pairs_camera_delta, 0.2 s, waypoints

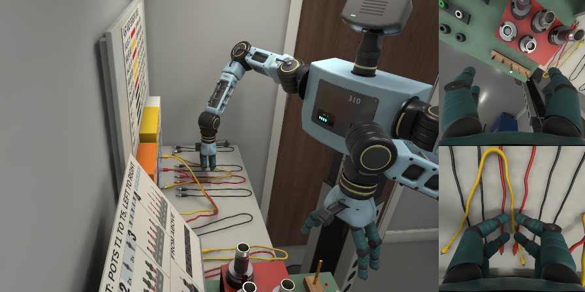R -52 93 1405, -5 87 50, 20 49 -85, 7, tips 19 -12 130, 19 12 129, -19 11 129, -19 -11 129. L 232 193 639, -5 87 50, -60 -42 68, 112, tips 19 66 131, 19 -66 131, -19 -66 131, -19 66 131. Base. Camera 1646, 5 -87 -49

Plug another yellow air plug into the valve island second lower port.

R: position x=+1 y=+4 z=+2 rotation rx=+0.0 ry=-0.4 rz=+0.1 grip=+7 thumb thumb_x=+0 thumb_y=-3 thumb_z=+1 index index_x=+0 index_y=+3 index_z=+2 middle middle_x=+0 middle_y=+3 middle_z=+2 ring ring_x=+0 ring_y=-4 ring_z=+2 | L: position x=+0 y=+0 z=+0 | base forward=+0 left=+0 turn_left=+0.0
